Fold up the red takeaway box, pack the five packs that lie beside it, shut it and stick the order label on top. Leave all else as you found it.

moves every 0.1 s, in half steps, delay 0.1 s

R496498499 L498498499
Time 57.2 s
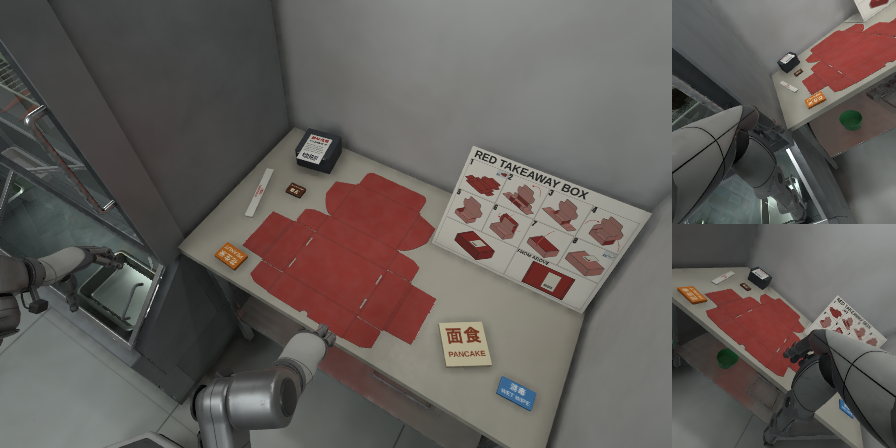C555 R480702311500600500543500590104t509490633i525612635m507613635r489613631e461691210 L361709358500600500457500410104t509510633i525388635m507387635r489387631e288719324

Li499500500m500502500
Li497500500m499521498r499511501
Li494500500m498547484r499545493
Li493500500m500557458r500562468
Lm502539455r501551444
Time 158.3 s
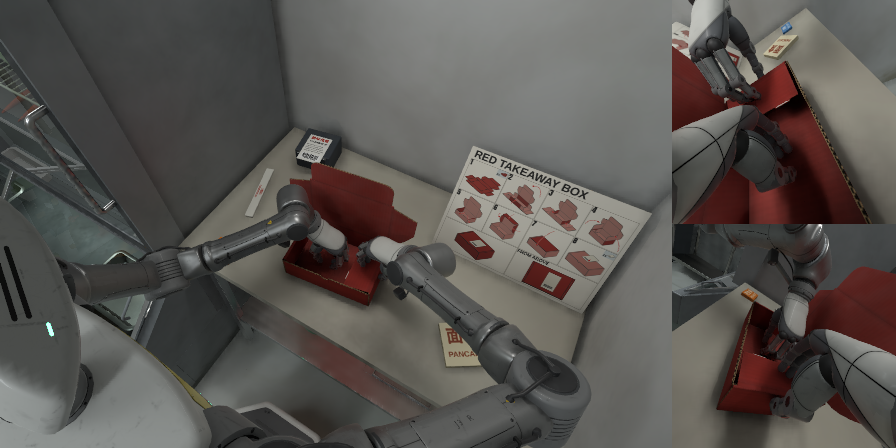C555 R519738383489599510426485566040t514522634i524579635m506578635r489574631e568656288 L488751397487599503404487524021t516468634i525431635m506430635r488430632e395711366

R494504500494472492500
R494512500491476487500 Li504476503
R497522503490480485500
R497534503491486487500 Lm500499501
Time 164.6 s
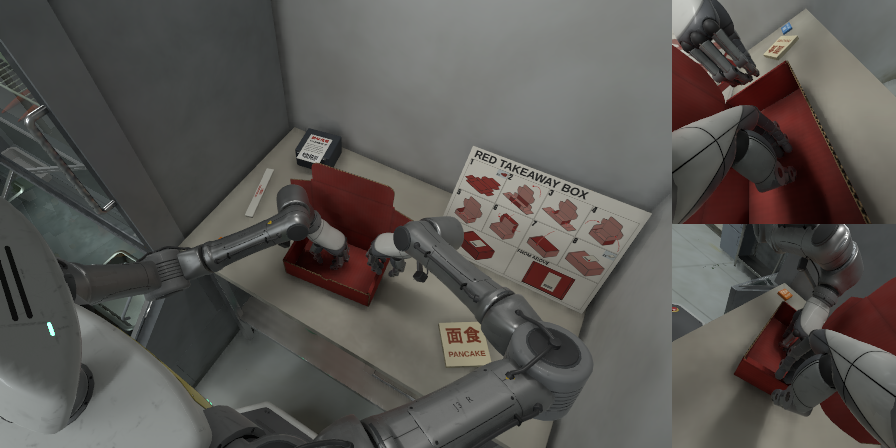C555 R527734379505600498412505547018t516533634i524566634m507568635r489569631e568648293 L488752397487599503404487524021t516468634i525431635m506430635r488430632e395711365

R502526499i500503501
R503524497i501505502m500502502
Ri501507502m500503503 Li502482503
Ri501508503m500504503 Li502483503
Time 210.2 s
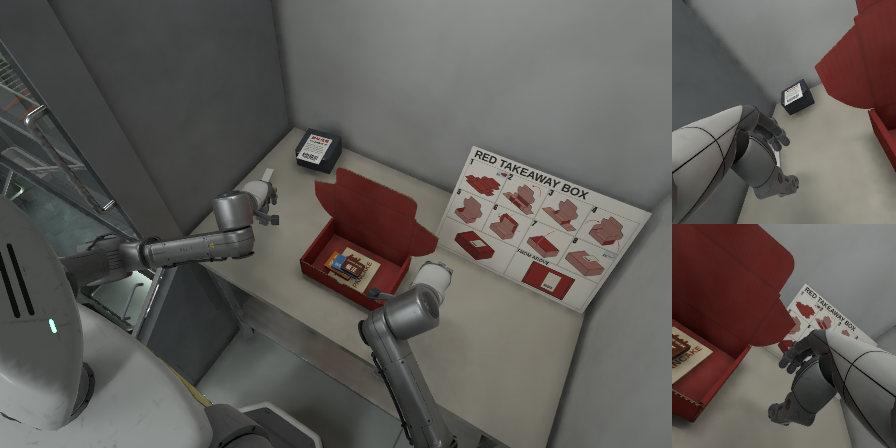C555 R546718358509598515552482583057t513514634i525587636m507587635r489587631e545703247 L449725423503599515495515401045t514479634i525418635m506417635r488416632e364706372

L487520540496464499500i500499500e538504504
L487518540498464499500e538502506
L489518542499464498500e540502505
L489518541499464498500e542502505
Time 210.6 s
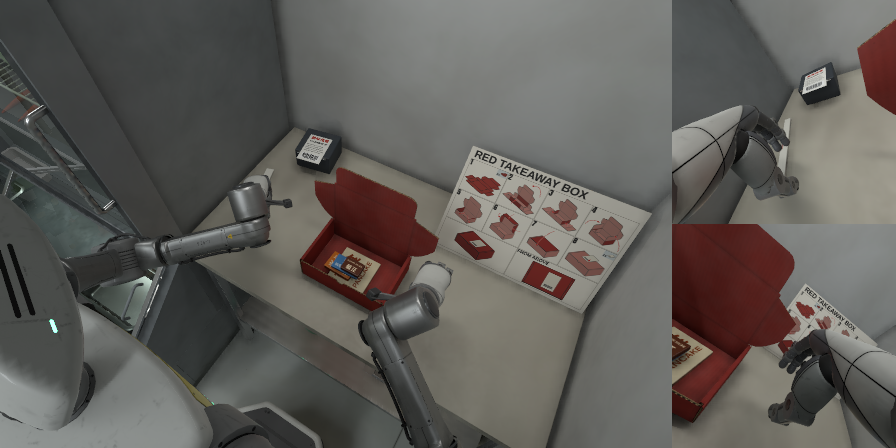C555 R546718358509598515552482583057t513514634i525587636m507587635r489587631e545703247 L447729432500599512521512403048t513482634i525417635m507417635r488416632e372707372

L489518541498464499500e542498505
L487516540496464499500e544496508
L488516538497464497500
L486516538499464498500
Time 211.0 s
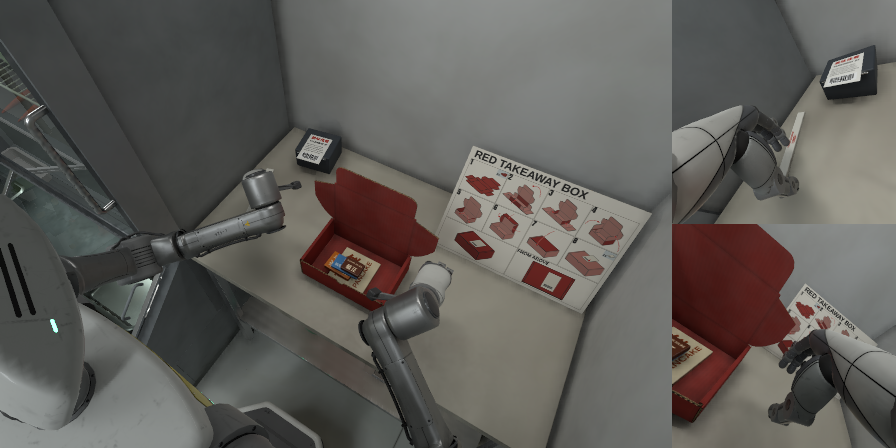C555 R546718358509598515552482583057t513514634i525587636m507587635r489587631e545703247 L444734441499600509547508412048t513482634i525417635m507417635r488416632e381707373

L486514538498466499500
L486514536498466499500
L484514535499464498500
L484512535497464497500
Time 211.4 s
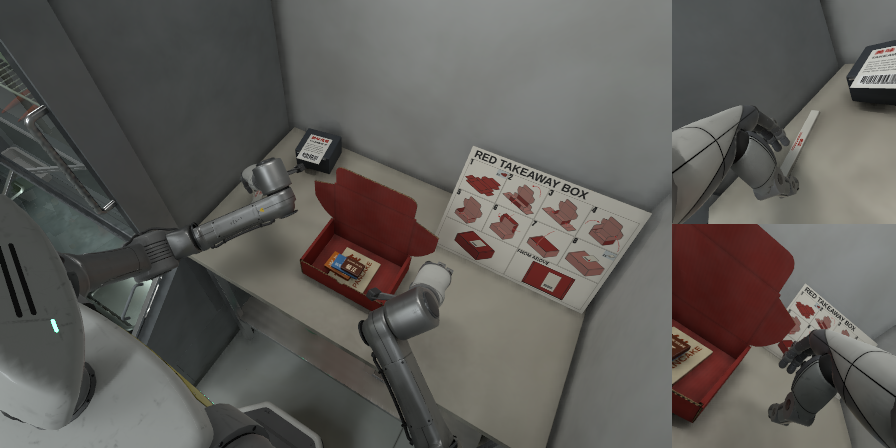C555 R546718358509598515552482583057t513514634i525587636m507587635r489587631e545703247 L441737449498600506569506428048t513482634i525417635m507417635r488416632e390705375

L484512535496466499500
L485512533498466499500
L484512535499464498500
L484512535499464498500
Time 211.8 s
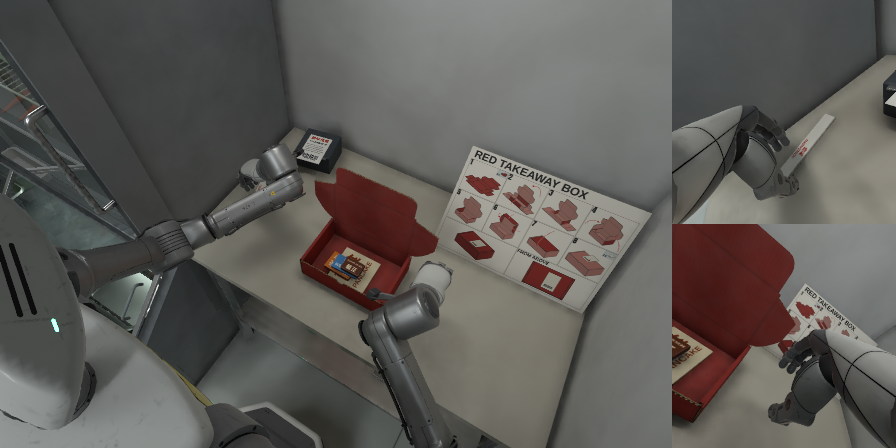C555 R546718358509598515552482583057t513514634i525587636m507587635r489587631e545703247 L438741457499600503586503448048t513482634i525417635m507417635r488416632e399700379

L482512535498466499500
L483512533496466499500
L485510531497468497500
L491504518501480498500
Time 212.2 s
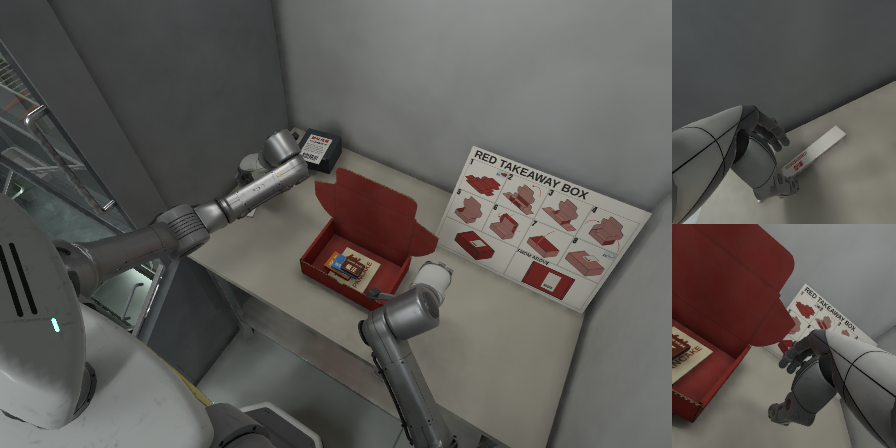C555 R546718358509598515552482583057t513514634i525587636m507587635r489587631e545703247 L435744464500600499596500472048t513482634i525417635m507417635r488416632e409691384

hold
hold
hold
L498498499500500500500
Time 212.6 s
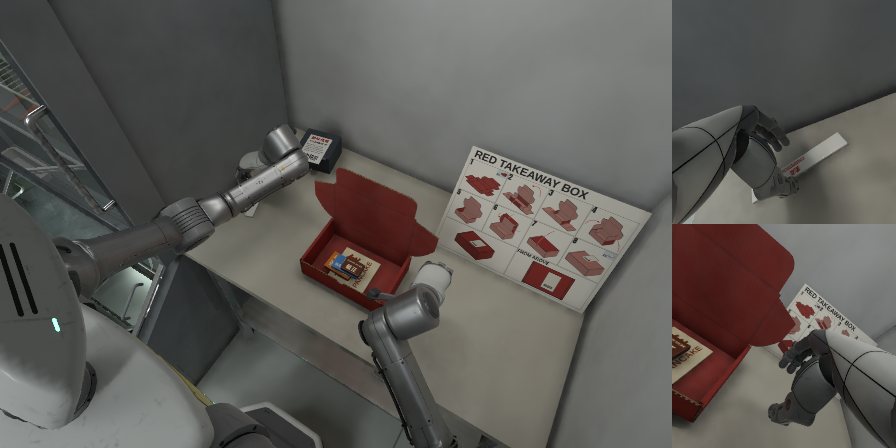C555 R546718358509598515552482583057t513514634i525587636m507587635r489587631e545703247 L435744465500600500597500475048t513482634i525417635m507417635r488416632e410690385

L497512497t501496500i500503500m500503500r500504500
L494534492500498500500t501493500i500507500m500507500r500507500
L492544490t502490500i500510500m500509500r500510500
L496534493500498500500t502490500i500510500m500510500r500510500
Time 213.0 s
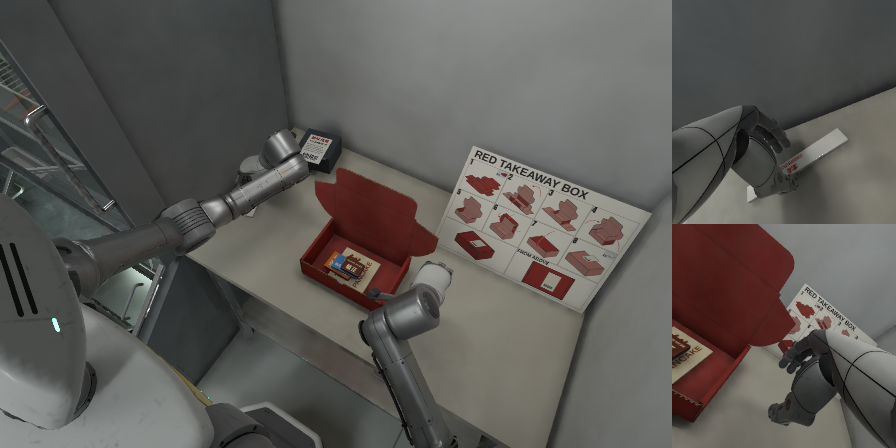C555 R546718358509598515552482583057t513514634i525587636m507587635r489587631e545703247 L434750464500600500597500476035t514475634i525424635m507424635r488423632e411691384

L497518495t502490500i500510500m500510500r500511500
Lt502490500i500511500m500511500
Lt500501500i500501500m499500500r500505500
L496502499t500495498i499502498m500500498r500502499
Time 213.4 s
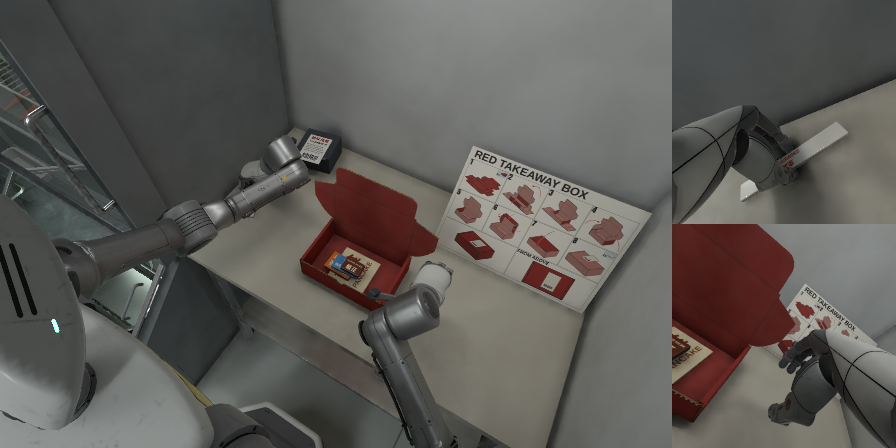C555 R546718358509598515552482583057t513514634i525587636m507587635r489587631e545703247 L434752464500600500597500477022t515470635i525432636m507432636r488433632e412691383

Lt501489496i499503498m500501498r500502499
L499502498t501485496i499505498m500503499
Lt501487496r500501500
Lt501487497i500507498m500504499
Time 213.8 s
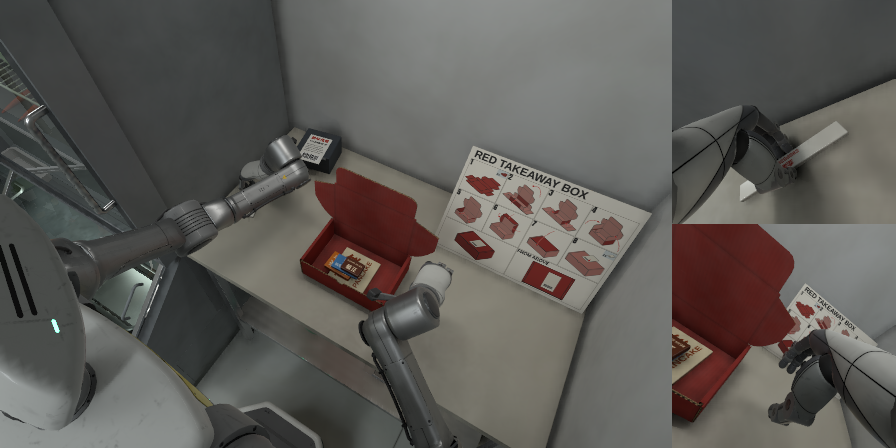C555 R546718358509598515552482583057t513514634i525587636m507587635r489587631e545703247 L434753464500600500597500476021t515469634i524431635m506431635r488433632e412690383

L497494497t501488497
L497478497t501488497r500502499e492496508
L496454499t501488497
L496432499t501488497
L499440498t501488497
